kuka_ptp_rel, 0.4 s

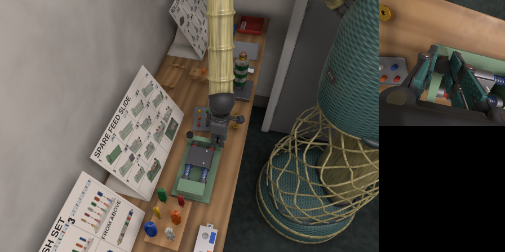R joints 126 1 33 119 -69 -28 110, 563 32 84, 0 0 -100, 40 92 0, 23. Torso joints 706. Base. Camera 694 617 1021, -2 -58 -82, -99 11 -5

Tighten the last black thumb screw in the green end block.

PTP_REL {A1 4.02, A2 -7.02, A3 -5.36, A4 -0.07, A5 14.43, A6 7.84, A7 33.81}
GRIP(13.3)
